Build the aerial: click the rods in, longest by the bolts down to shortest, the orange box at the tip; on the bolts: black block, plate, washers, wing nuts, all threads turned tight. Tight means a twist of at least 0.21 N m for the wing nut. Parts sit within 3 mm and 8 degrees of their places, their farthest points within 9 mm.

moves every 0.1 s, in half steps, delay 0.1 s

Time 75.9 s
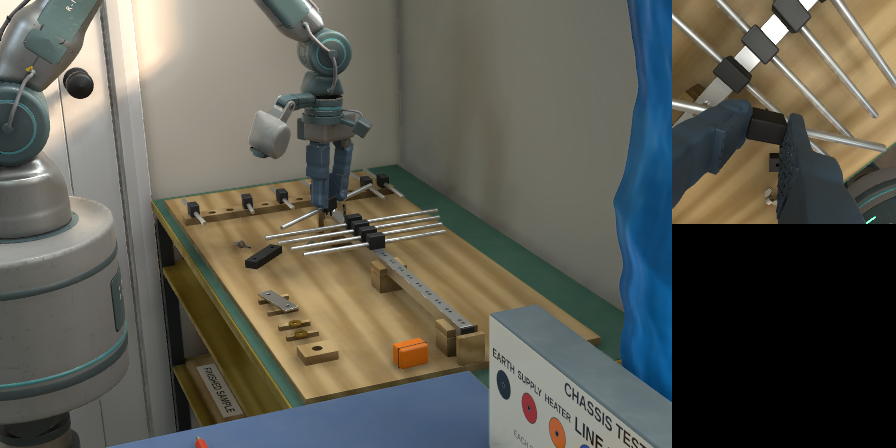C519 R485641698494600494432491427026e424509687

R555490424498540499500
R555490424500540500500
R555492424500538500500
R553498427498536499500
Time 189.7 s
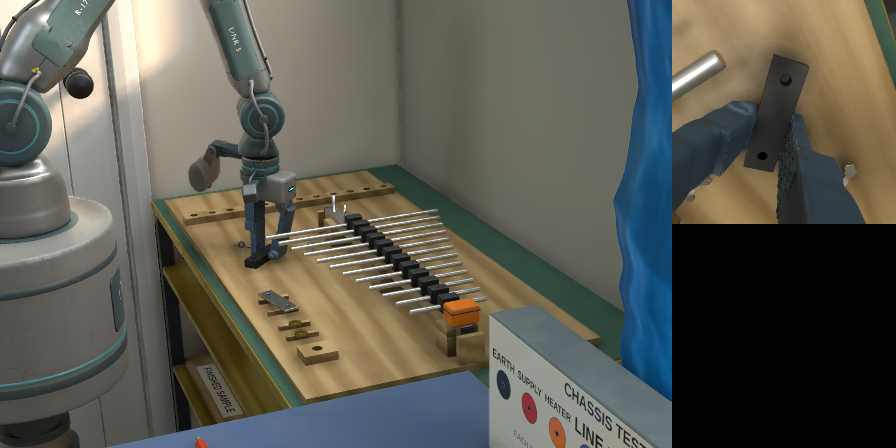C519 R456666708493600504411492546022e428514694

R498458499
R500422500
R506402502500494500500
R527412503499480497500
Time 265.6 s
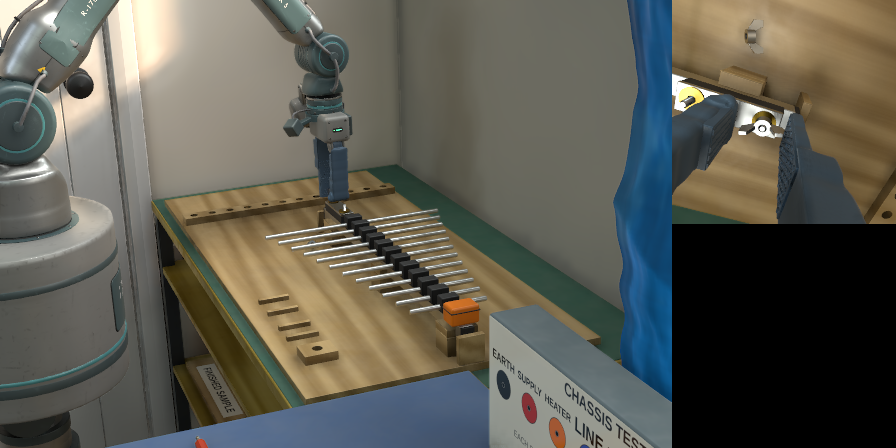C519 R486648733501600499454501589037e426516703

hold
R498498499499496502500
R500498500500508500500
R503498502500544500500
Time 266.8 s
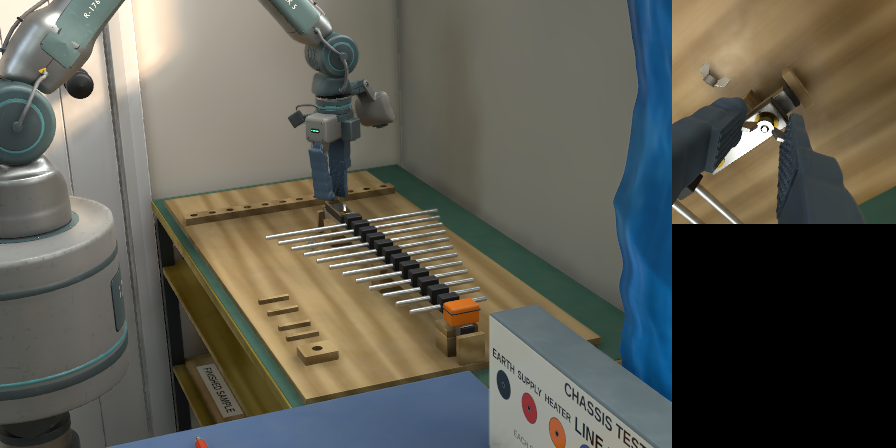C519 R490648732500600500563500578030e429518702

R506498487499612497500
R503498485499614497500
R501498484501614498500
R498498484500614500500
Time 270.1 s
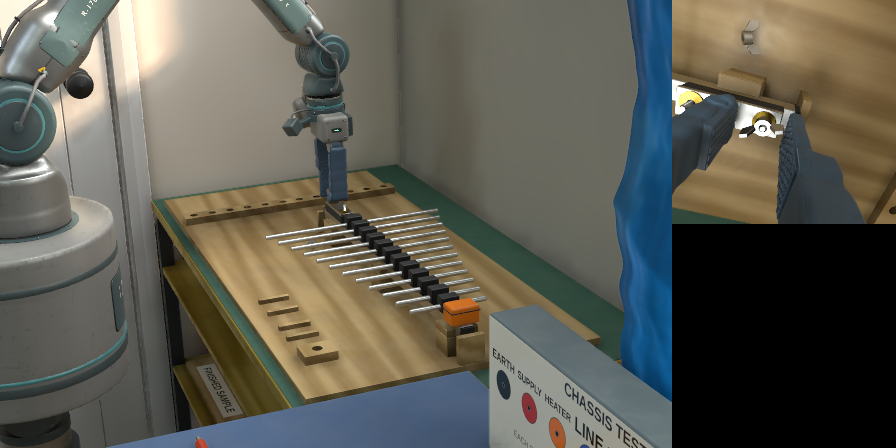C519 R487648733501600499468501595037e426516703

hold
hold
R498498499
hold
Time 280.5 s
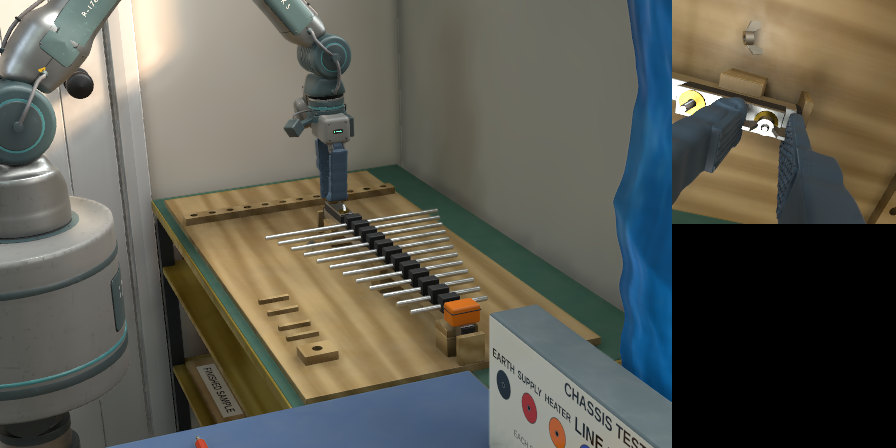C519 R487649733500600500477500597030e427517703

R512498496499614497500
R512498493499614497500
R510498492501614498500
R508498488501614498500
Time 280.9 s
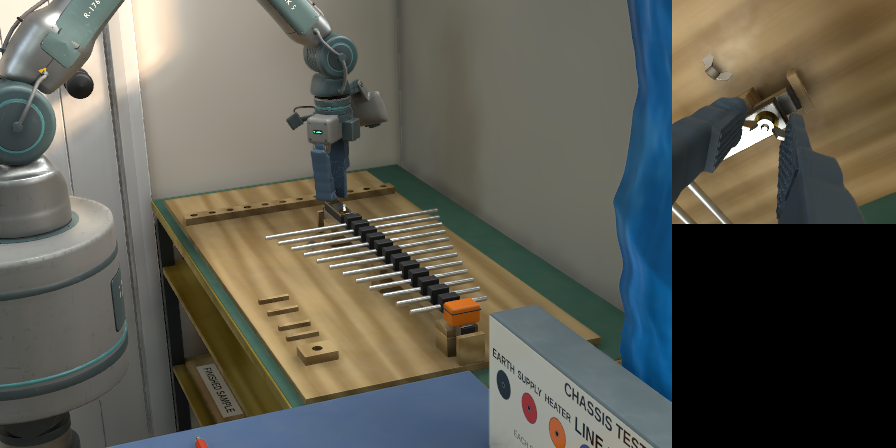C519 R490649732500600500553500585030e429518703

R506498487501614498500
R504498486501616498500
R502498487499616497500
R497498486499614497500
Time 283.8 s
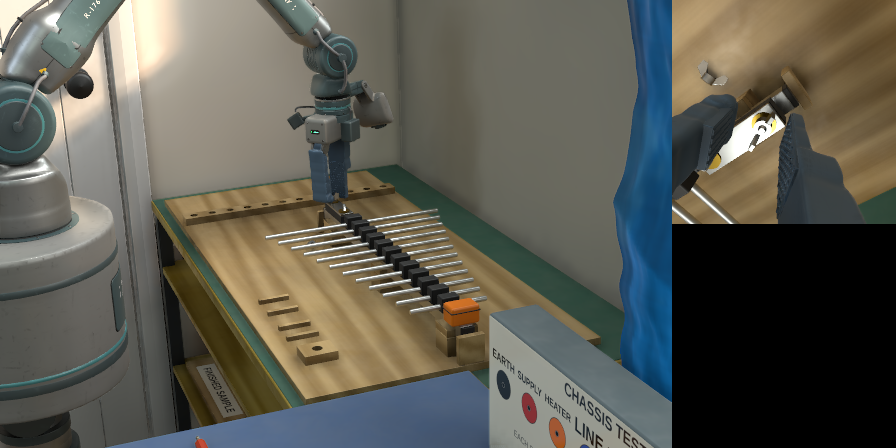C519 R490649733501600499545500589037e428518703

R482496498499384502500
R483498496499384502500
R485496490500384500500
R489498491502410501484
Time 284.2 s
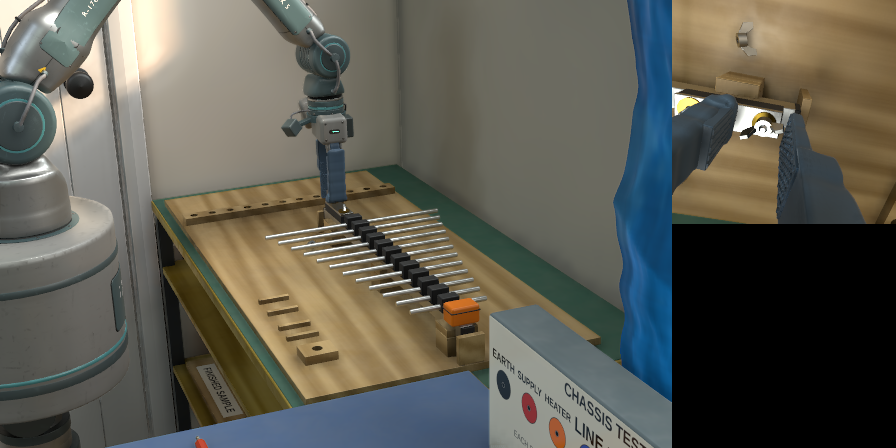C519 R487649733501600499466501594037e427517703

R494498491500452500500
hold
hold
hold
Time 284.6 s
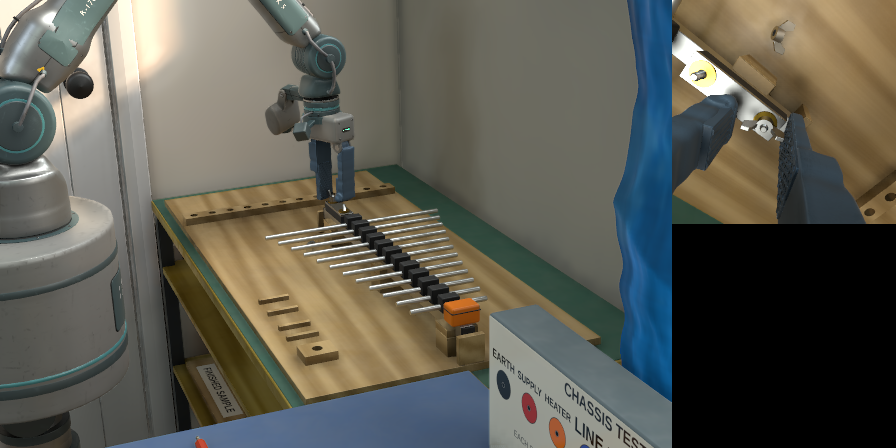C519 R485649732501600500431501572037e426516702

hold
R498498499500500500500
hold
R502498501500524500500
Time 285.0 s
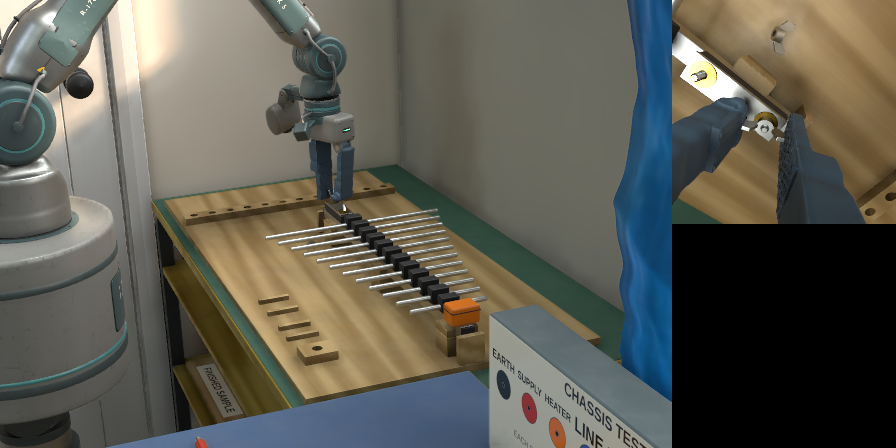C519 R486649732501600500431500573030e426516702

R505498503500564500500
R509498504500598500500
R512498503501610498500
R513498502501612498500
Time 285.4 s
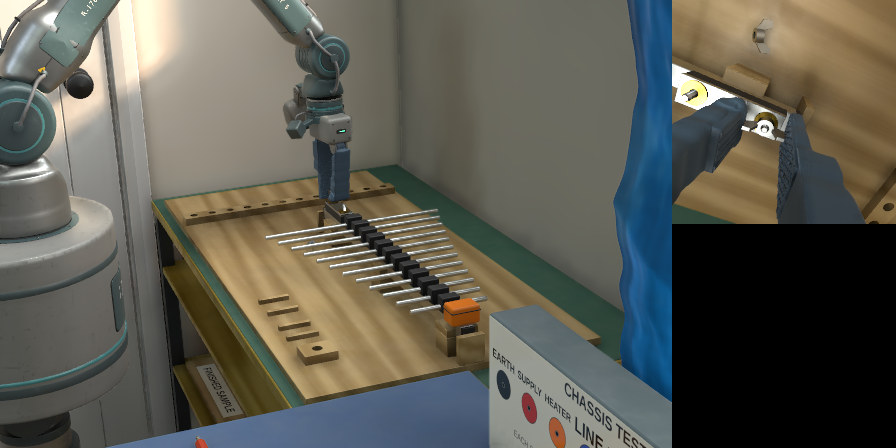C519 R487649733500600500462500593030e427517703

R513498499501612498500
R512498496501614498500
R512498493499614497500
R511498491499612497500
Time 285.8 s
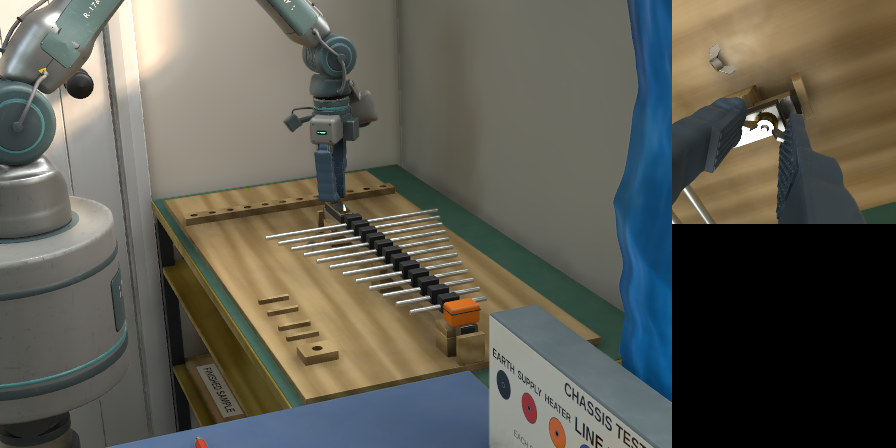C519 R490649733500600500539500592030e429518703

R508498488501612498500
R506498487501612498500
R503498485499614497500
R501498488499590497500
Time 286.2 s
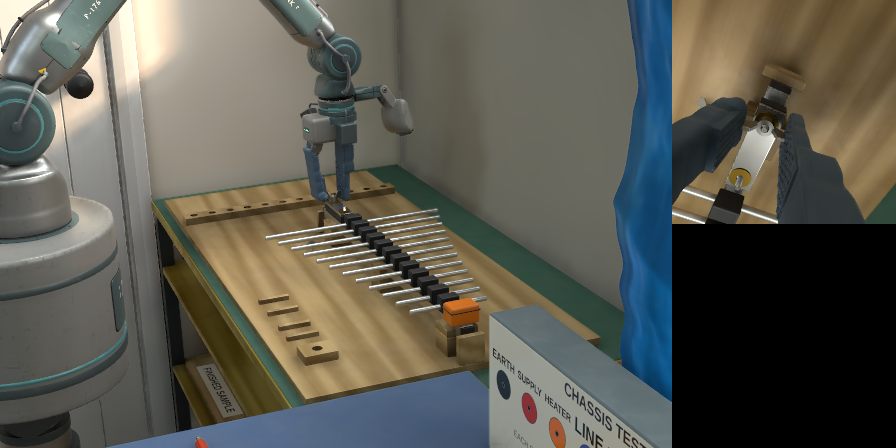C519 R492649731500600500592500538030e430519702

R500498493499548497500
hold
hold
hold
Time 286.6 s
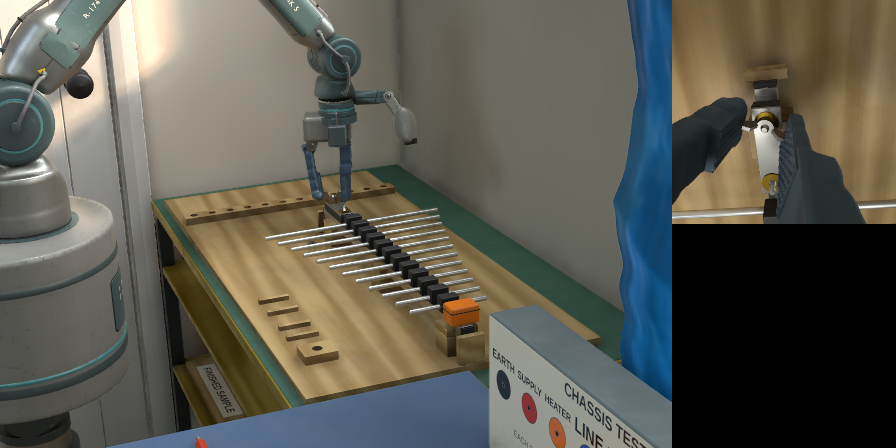C519 R492649729500600500600500498030e430518701

R497498493500548500500
R496498488501596498500
R493498486501626498500
R492498487498618499500
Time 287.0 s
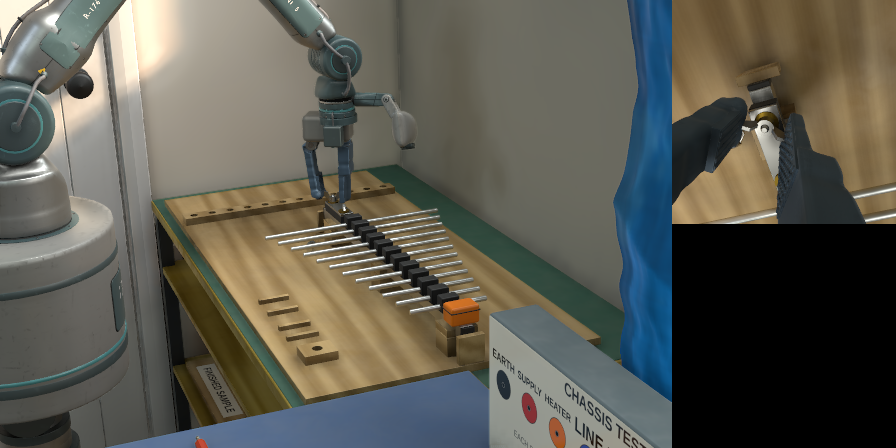C519 R492649728500600500595500468030e430518700

R494498491498578499500
R496498495498532499500
hold
hold
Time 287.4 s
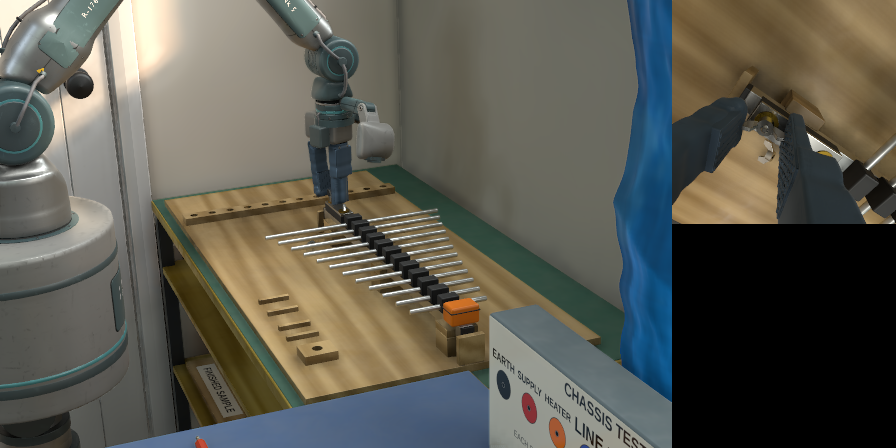C519 R490649726500600500563500422030e429517699

R498498499498500499510
R498498499498500499507
hold
hold
R500498500500492500500
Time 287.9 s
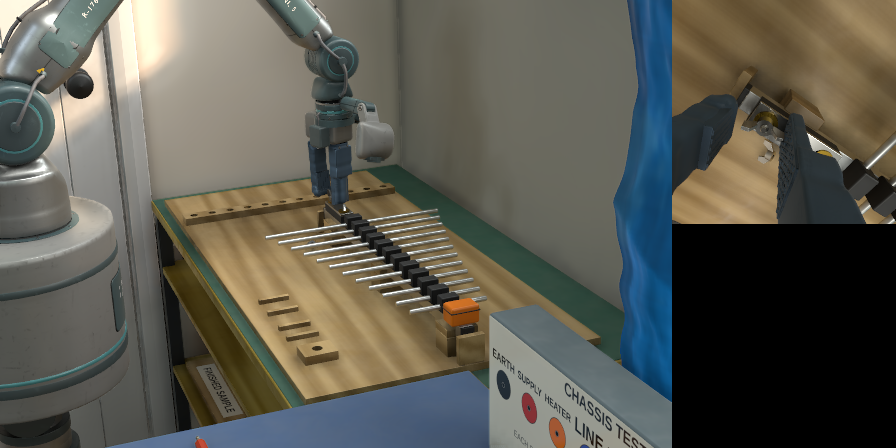C519 R491649726500600500563500422037e429517699

R503498502500456500500
R507496507500416500500
R507496512500392500500
R506498513500386500500
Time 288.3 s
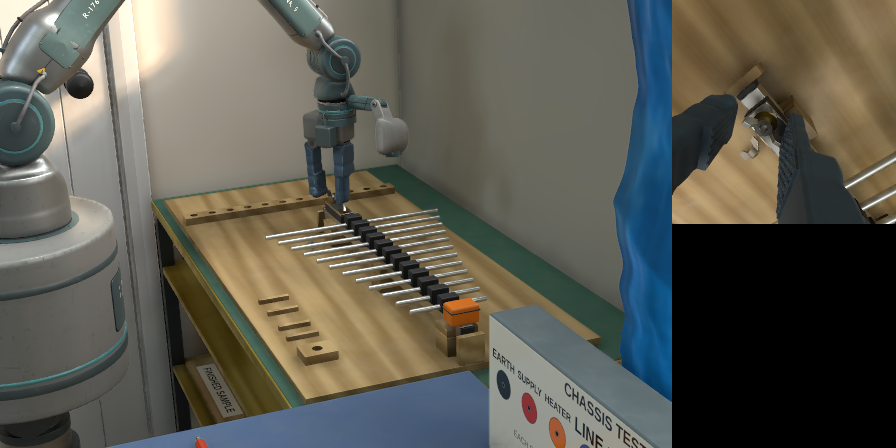C519 R491649727500600500582500443037e429518700

R500498514500386500500
R497498515500386500500
R493498514500386500500
R492498512500386500500
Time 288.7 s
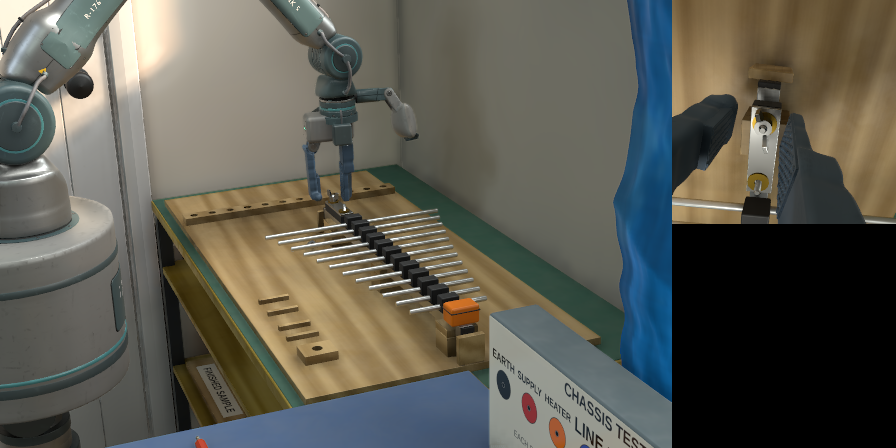C519 R492649730500600499596500528037e430519702

R491498511500386500500
R487496508500386500500
R484498506500386500500
R482496505502386501500
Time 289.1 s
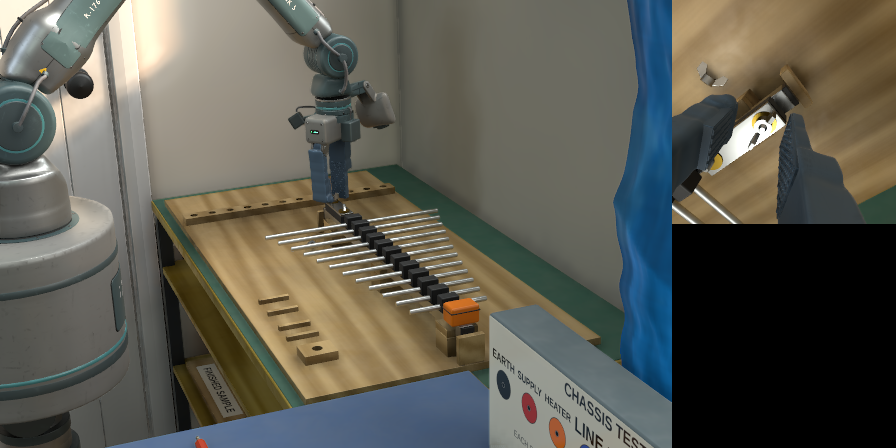C519 R490649733501600499548500588037e429518703

R483498501501386503500
R482496498499386502500
R484498492500386500500
R487496491500392500484
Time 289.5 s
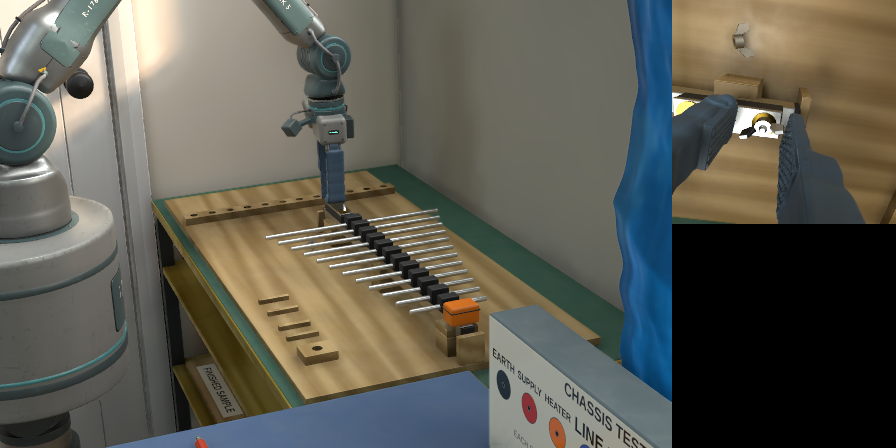C519 R487649733501600500471501596037e427517703

R492498490499430502500
R496498495499472502500
R499498497500496500500
R500498500500508500500
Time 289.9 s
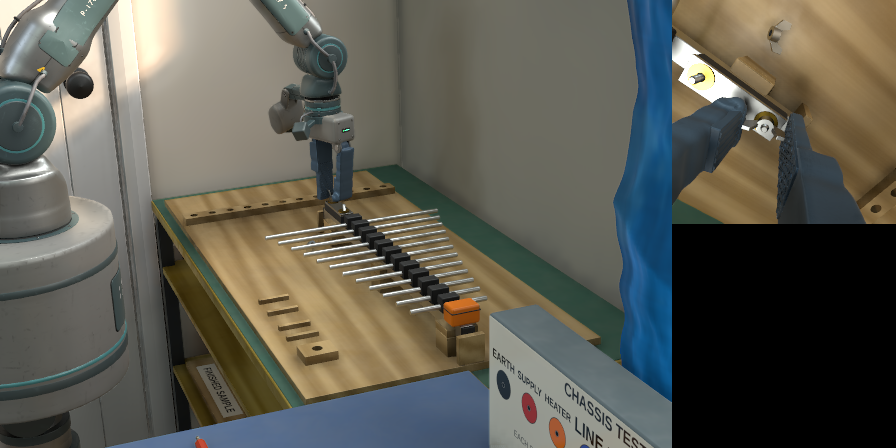C519 R486649732500600500435500576030e426516703

R503498502500540500500
R508498503500578500500
R509498504501600498500
R511498502501604498500
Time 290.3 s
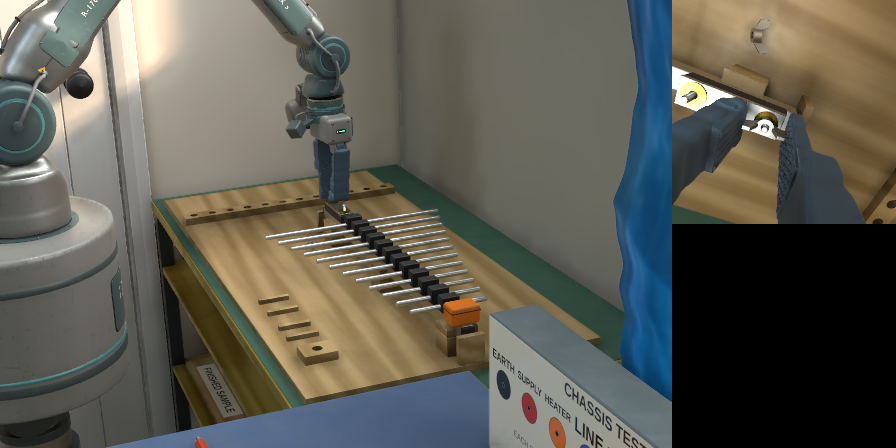C519 R487649733500600500465500594030e427517703

R512498501501602498500
R511498498499596497500
R507498497499564497500
hold
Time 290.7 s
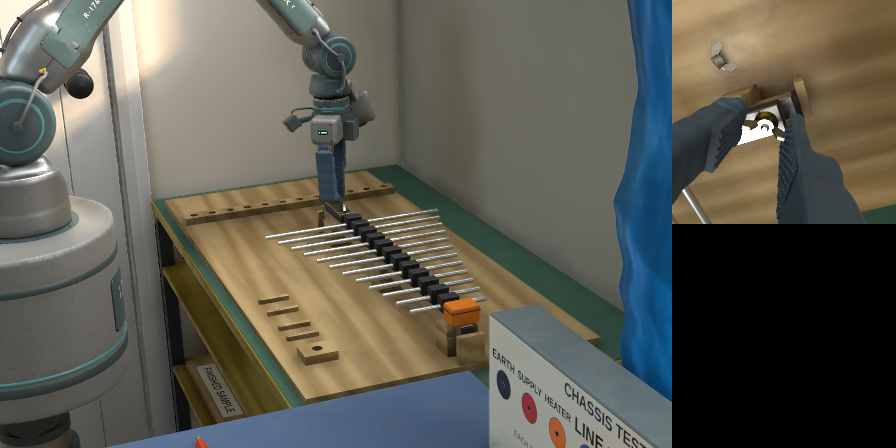C519 R489649733500600500532500595030e428518703

hold
hold
R502498497500540500500
R506498494501580498500
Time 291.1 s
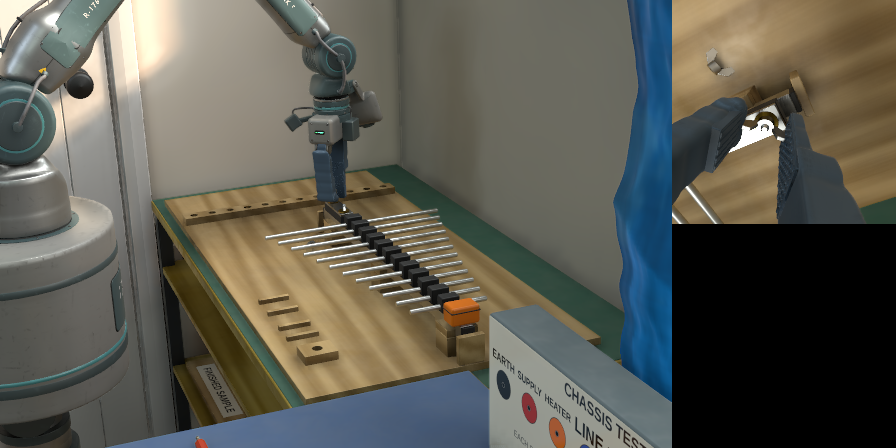C519 R490649733500600500537500593030e428518703

R508498491501604498500
R507498490501604498500
R505498489501604498500
R503498488501596498500
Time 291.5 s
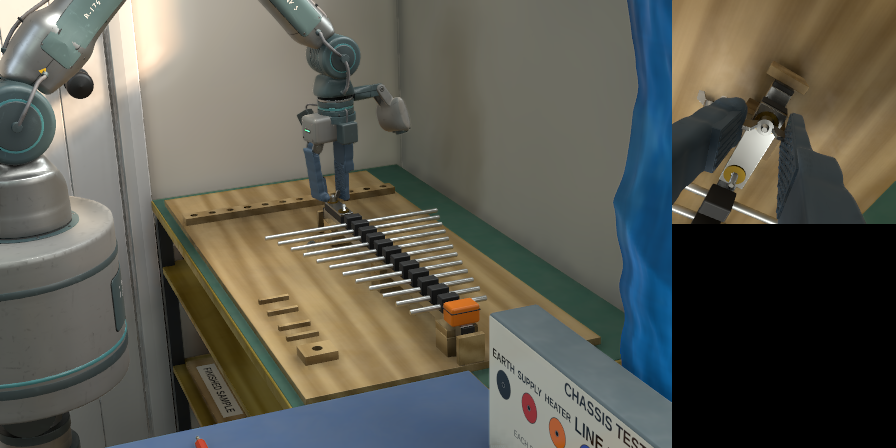C519 R491649731500600500584500555030e429518702

R503498492501564498500
hold
R500498500
hold
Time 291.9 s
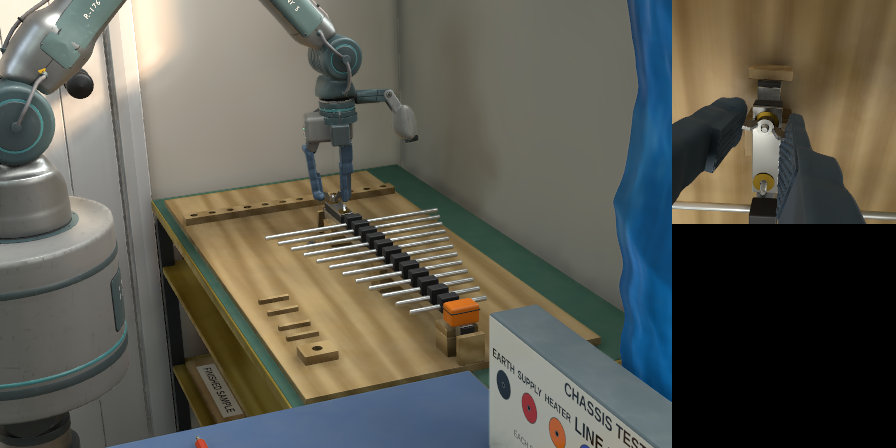C519 R492649730500600500599500512030e430518701

hold
R499498494501538498500
R498498492501576498500
R496498488501596498500
R495498489498596499500
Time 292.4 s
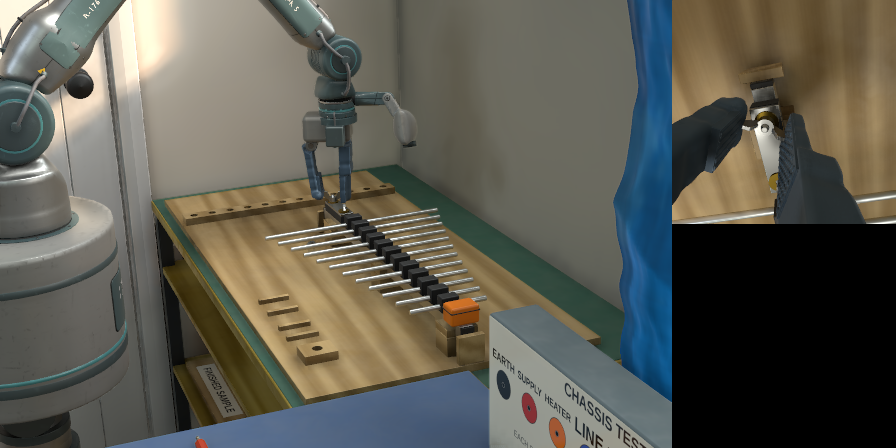C519 R492649728500600500598500479030e430518701

R493498488498596499500
R492498490498592499500
R494498494499560497500
R497498498498526499500
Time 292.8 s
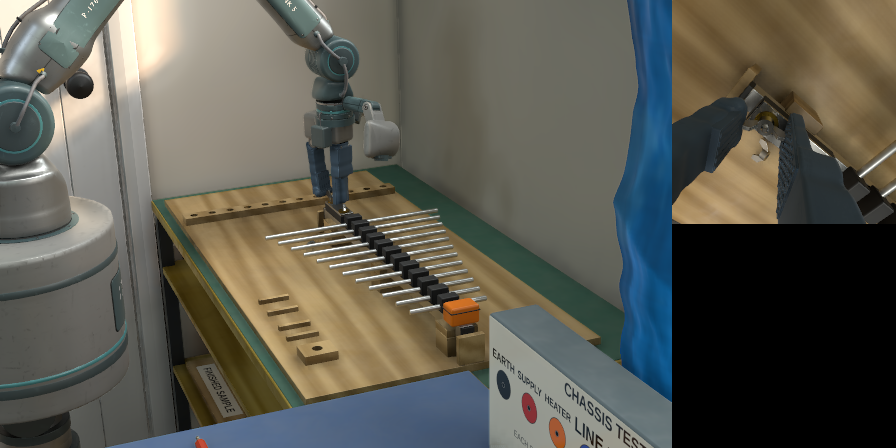C519 R490649726500600500566500425030e429517700

hold
hold
R500498500499498497510
R500498500499498497507
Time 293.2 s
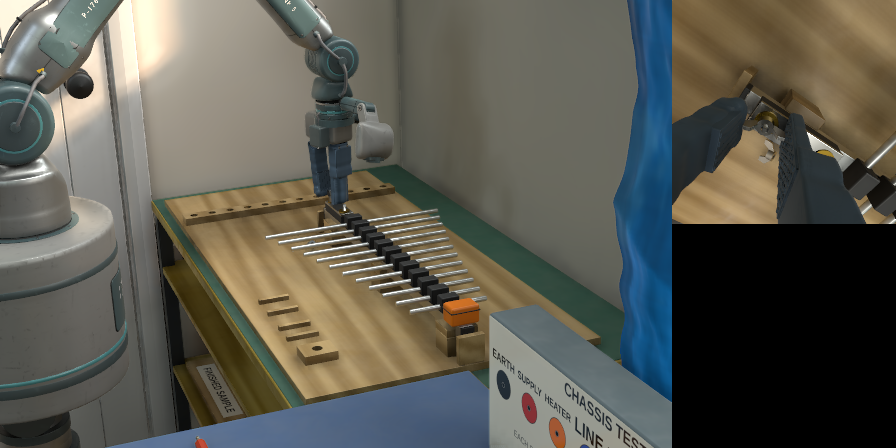C519 R490649726500600500562500422030e429517699

hold
R500498500498500499500
R498498499500492500500
R502498504500456500500
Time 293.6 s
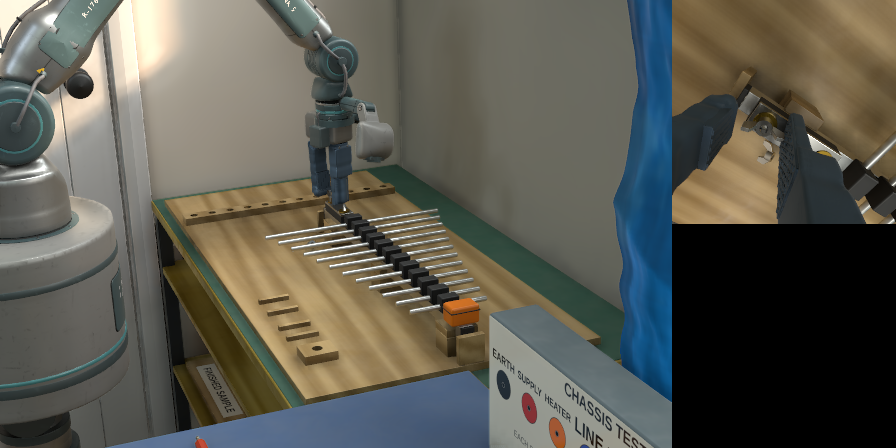C519 R491649726501600500563499422037e429517700

R507498507500414500500
R508498513500390500500
R504498512500384500500
R500496514500386500500
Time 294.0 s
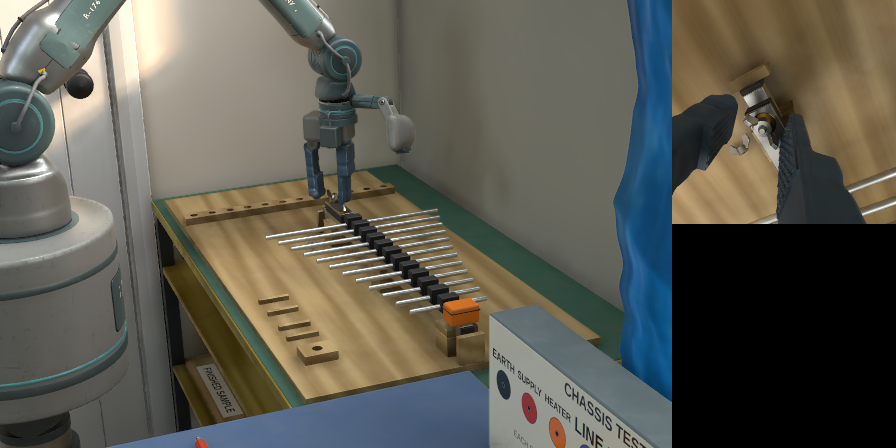C519 R492649728500600500595500469037e430518700

R497496515500386500500
R495498516500386500500
R491500513500384500500
R489498509500386500500
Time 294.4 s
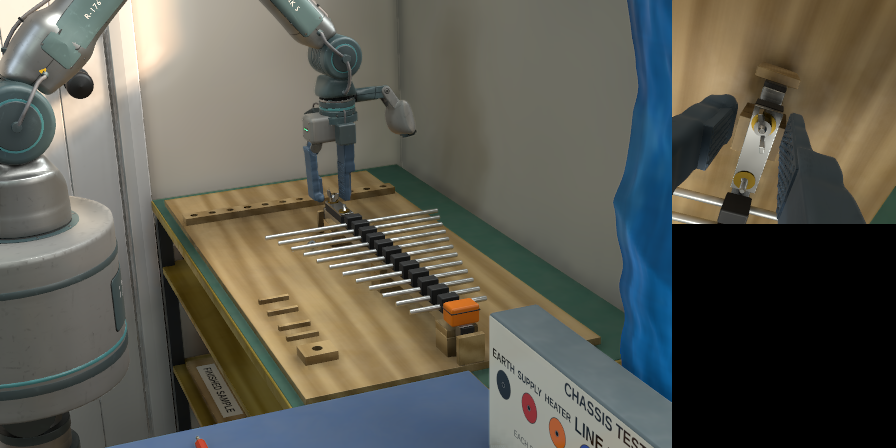C519 R492649731500600500593500538037e430519702

R486496507500386500500
R484496506500386500500
R483498503500386500500
R483498501499386502500
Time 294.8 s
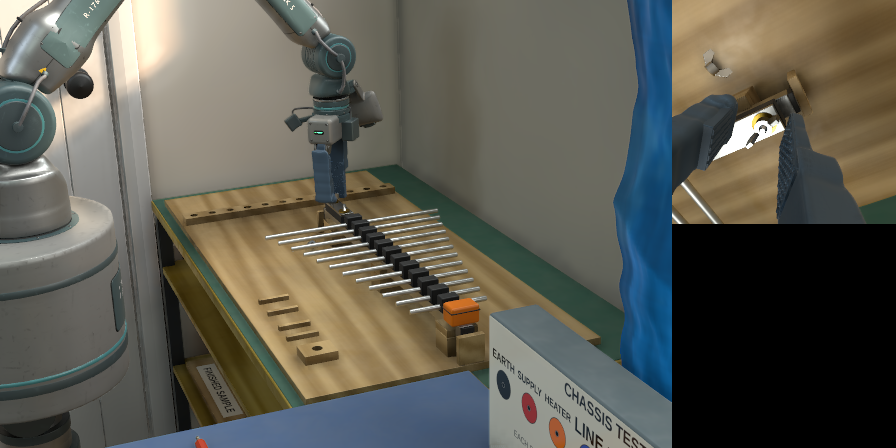C519 R490649733501600500538500593037e428518703

R483498496499386502500
R486496493499386502500
R488496489500392500484
R491496492502430501500
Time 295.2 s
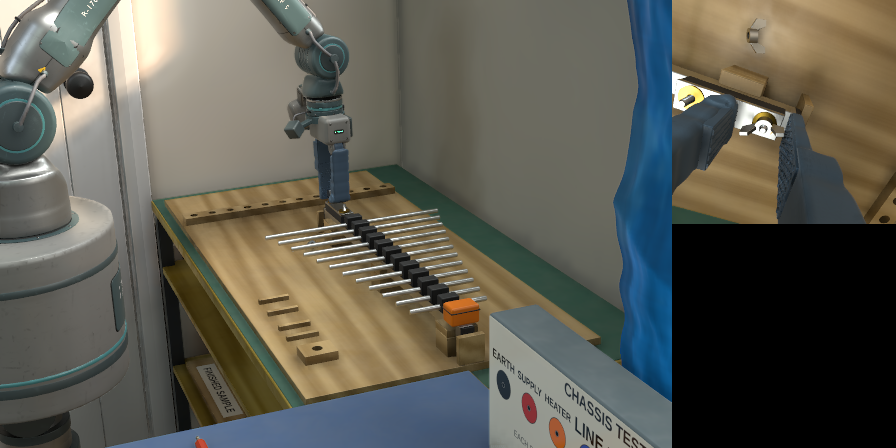C519 R486649733501600499452501588037e427517703

R494498494502470501500
hold
hold
hold
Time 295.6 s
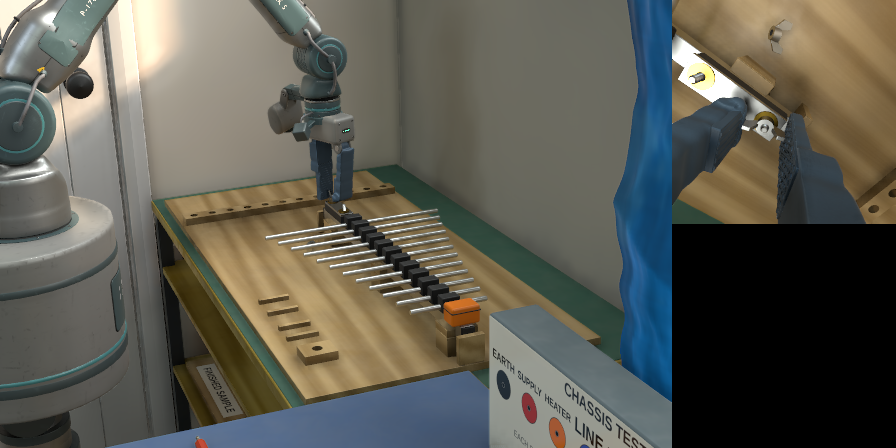C519 R486649732500600501434500575030e426516702

R500498500498508499500
R503498502498540499500
R507498504498578499500
R509498504498600499500
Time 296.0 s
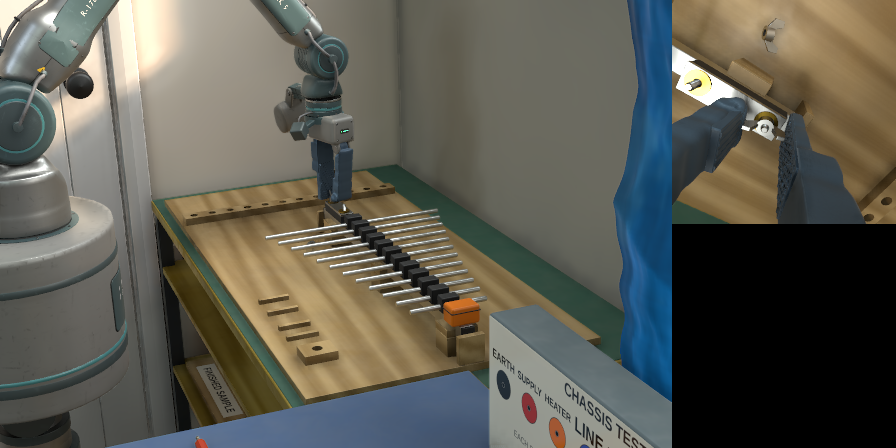C519 R486649732500600500447500585030e427516702

R511498502501604498500
R512498501501604498500
R511498498501598498500
R507498497501566498500
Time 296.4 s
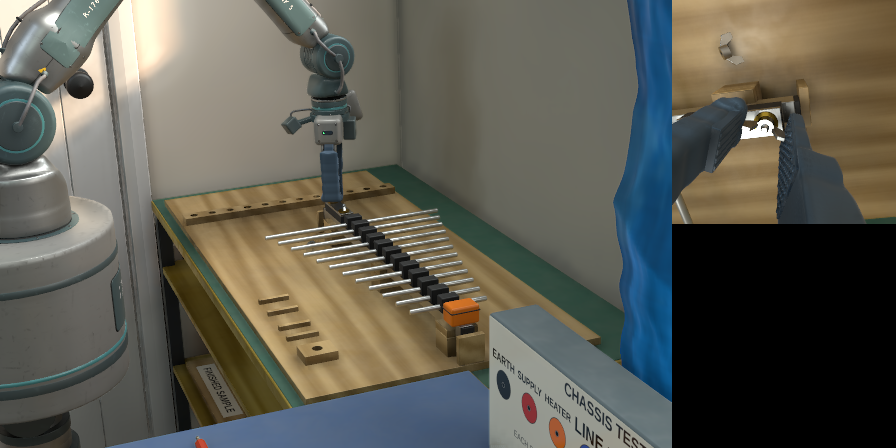C519 R489649733500600500516500599030e428518703

hold
hold
R498498499500502500500
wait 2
R501498498500518500500
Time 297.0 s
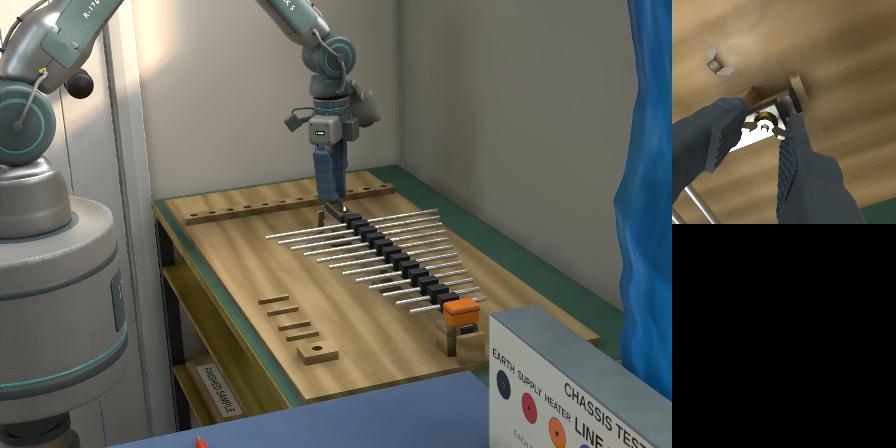C519 R490649733501600500535500594030e428518703

R501498498500530500500
R501498498500526500500
hold
hold
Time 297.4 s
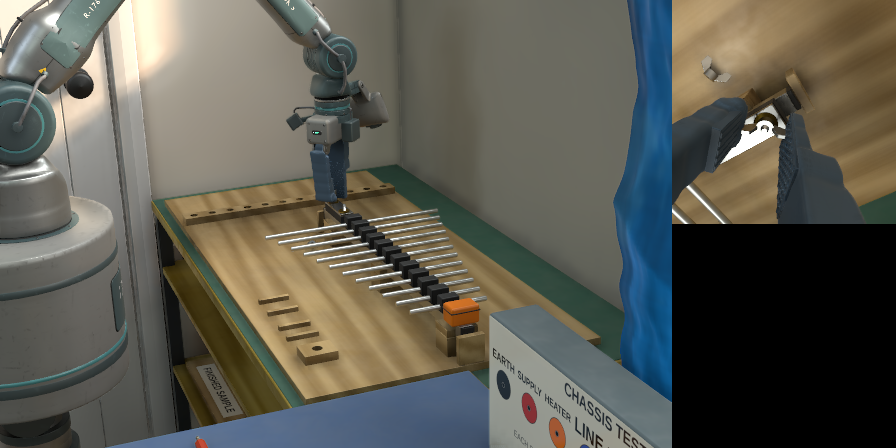C519 R490649733500600500546500589029e429518703

R498498499500502500510
R498498499500502500508
hold
hold
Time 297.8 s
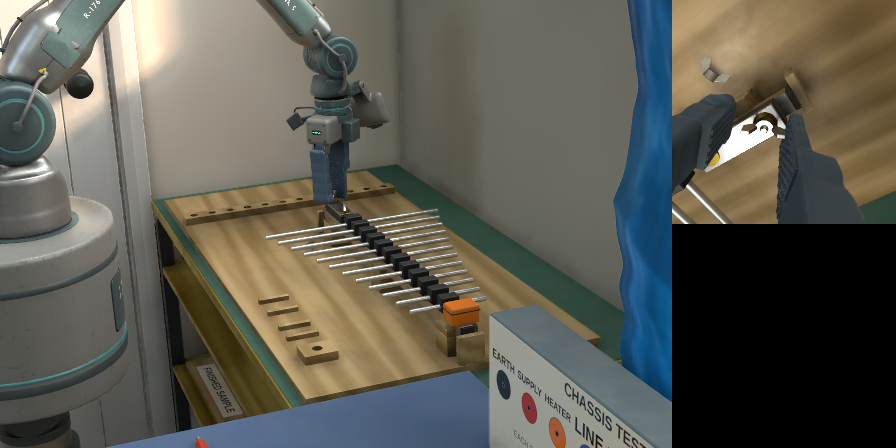C519 R490649733500600500548500588037e429518703

R498494499
R498476499
R498458496500502500504
R492454483501514498500
R483466465500528500500
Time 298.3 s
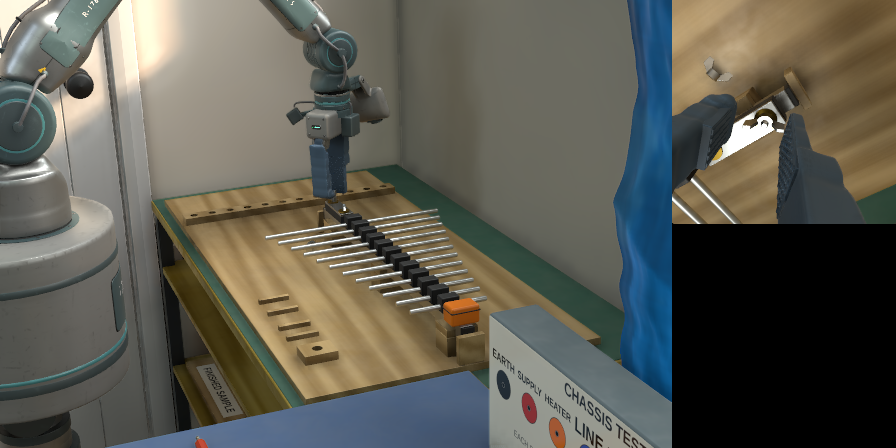C519 R490645733500600500548500588038e427516702

R477486448500540500500
R474500442500544500500
R470508440500546500500
R469510441500546500500
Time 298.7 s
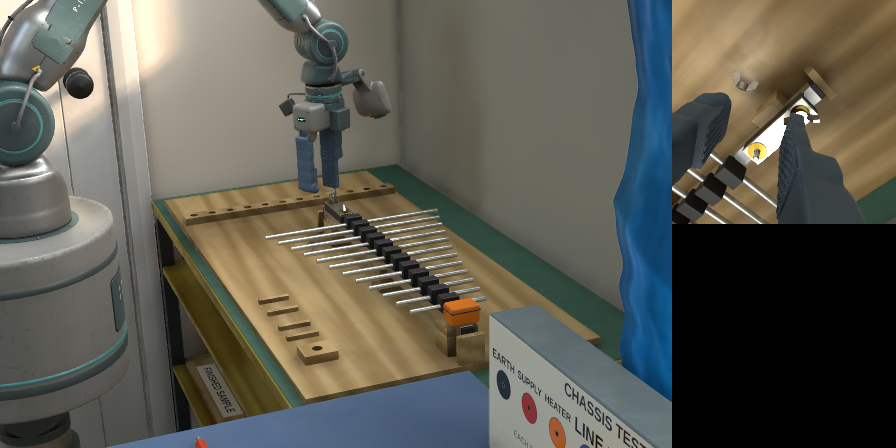C519 R486642724501600500568500574041e423511697

R471514442500546500500
R473520446500542500500
R481538463499530502500
R489556481499516502500
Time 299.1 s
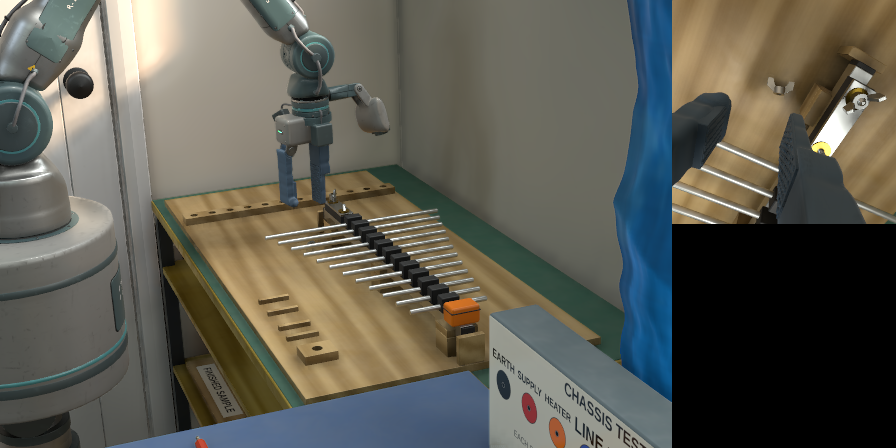C519 R480645713501600501587499549041e422509692

R496560492
R498546496
R497524498
hold
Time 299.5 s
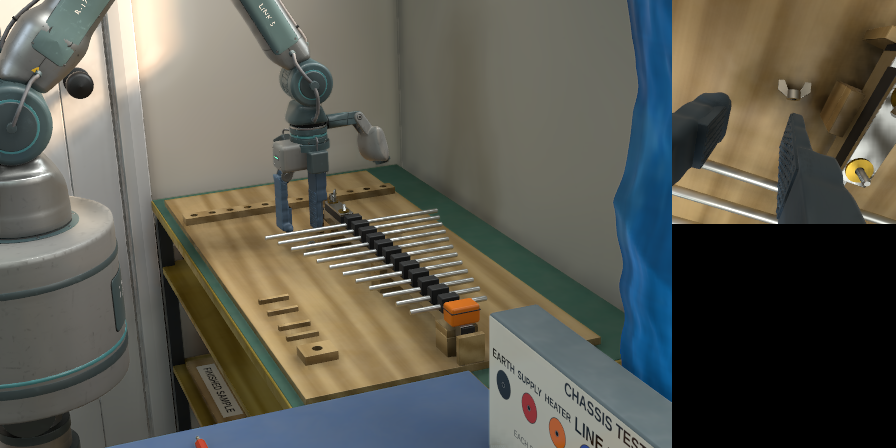C519 R479656710499600500591501542041e428514693

hold
hold
hold
R497510505
R493522510
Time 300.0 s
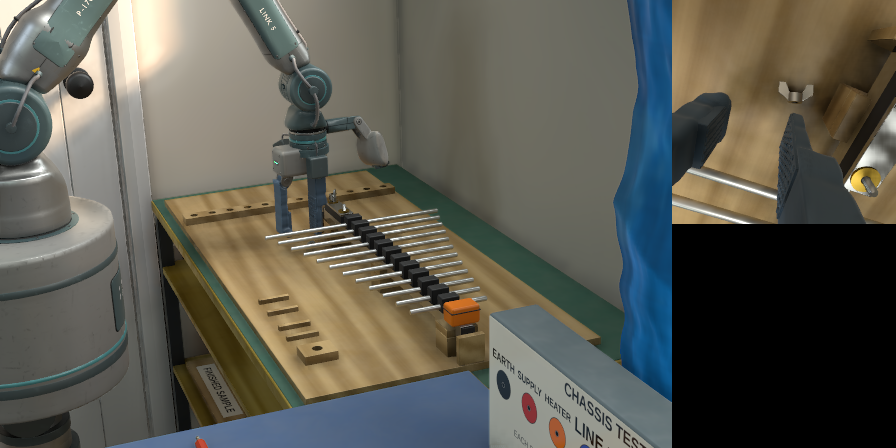C519 R479657710500600500591500542041e428515693

R492528512501498498500
R494522506
R497514498
R502508494
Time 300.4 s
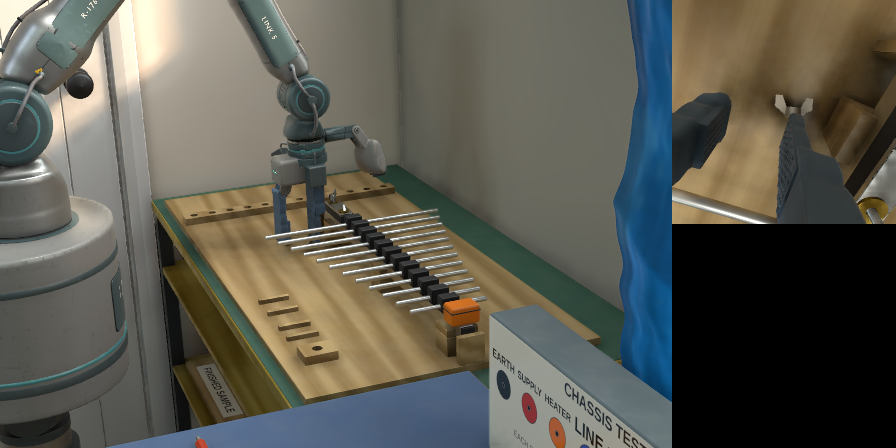C519 R478662712500600500590500543041e431517695

R504506491
R504504491
R506492492
R504480493
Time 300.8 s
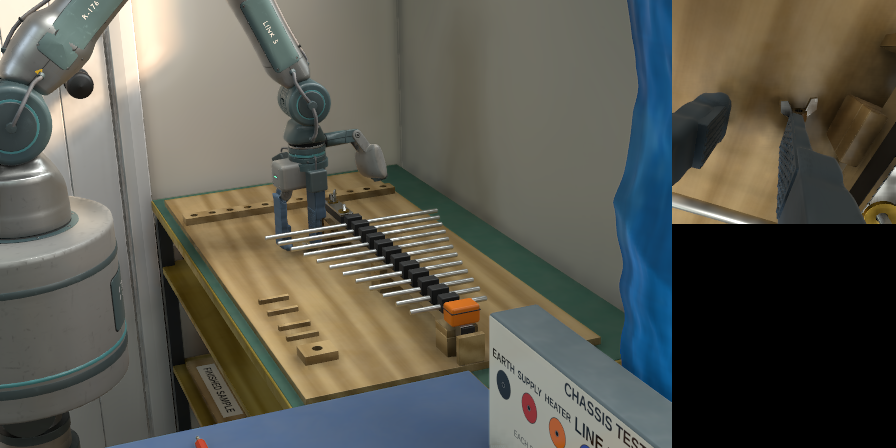C519 R479663711500600501590500543041e432518695

R503470495
R503468492
R502478494
hold
